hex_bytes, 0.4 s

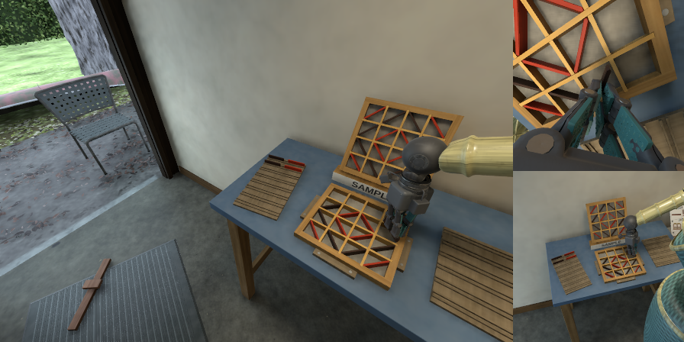R 370 545 388, 1 99 -12, 99 1 12, 5. Base. Camera 608, -3 64 77, 100 4 0

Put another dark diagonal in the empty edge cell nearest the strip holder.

816804871800800800FFF800800800
